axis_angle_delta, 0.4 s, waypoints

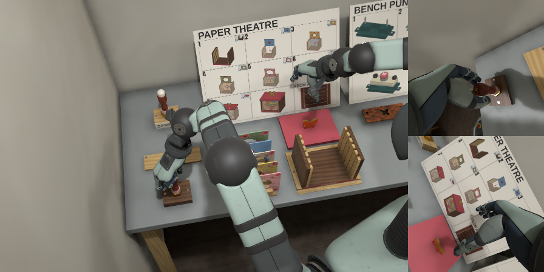R 529 -183 954, 0 0 -100, 100 0 0, 81, tips 13 -10 103, 18 89 104, 3 90 105, -11 90 102. L 515 256 902, 2 -18 -98, 16 -97 18, 36, tips 13 -15 105, 20 -63 106, 5 -64 106, -8 -34 55. Base. Camera -28 397 1856, 52 -24 -82, -51 -86 -8

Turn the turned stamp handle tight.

right position: 0.0 0.0 0.0
left position: 0.0 0.2 -0.1; rotation: 0.07 0.11 -0.99 0.5; gripper: 0.9; thumb: -0.1 -0.8 0.0; index: 0.0 1.1 0.0; middle: 0.0 1.1 0.0; ring: 0.0 0.0 0.0
base: 0.0 0.0 0.0
